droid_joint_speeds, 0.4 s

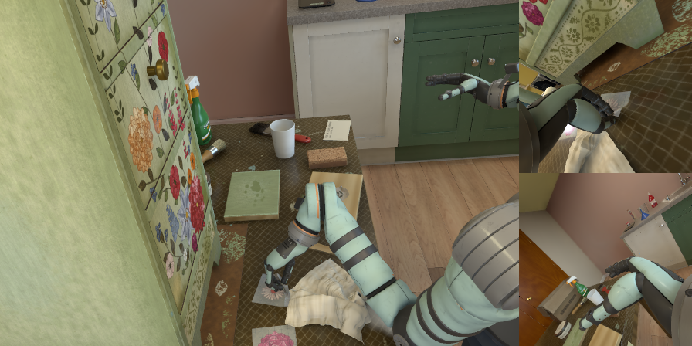R joints 21 34 -2 139 34 -65 130, 512 -178 1033, 59 80 -8, 81 -59 -2, 81, tips 13 -10 103, 18 89 104, 3 90 105. L joints 31 -1 8 105 15 -147 125, 477 319 774, 0 2 -100, -9 -100 -2, 0, tips 14 -35 103, 18 -46 104, 3 -49 104. Torso joints 187. Camera -107 667 1517, 72 -41 -56, -56 -82 -12

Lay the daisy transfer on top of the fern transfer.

[0.00, 0.00, 0.00, 0.00, 0.00, 0.00, 0.00, 0.00, 0.000, 0.000, 0.000, 0.000, 0.000, 0.000, 0.000, 0.000, 0.000, 0.15, -0.05, 0.08, 0.13, 0.16, -0.38, 0.08, 1.00, -0.002, -0.002, 0.000, 0.000, 0.000, 0.000, 0.000, 0.000, 0.000, 0.001]
